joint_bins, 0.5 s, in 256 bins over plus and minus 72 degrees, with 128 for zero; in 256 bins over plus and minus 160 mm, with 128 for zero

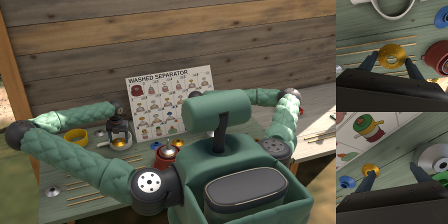R joints 87 48 -97 104 -95 81 -106, 772 -223 85, 1 0 -100, -30 -95 -1, 94. L joints 108 51 -115 114 95 -75 37, 714 247 156, 1 0 -100, -38 -92 -1, 76. Torso joints 629. Base. Camera -657 407 1199, 80 -26 -54, -32 -95 -2

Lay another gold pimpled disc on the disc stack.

128 128 128 128 128 128 128 219 131 114 133 136 133 127 149 152 127 128 128 128
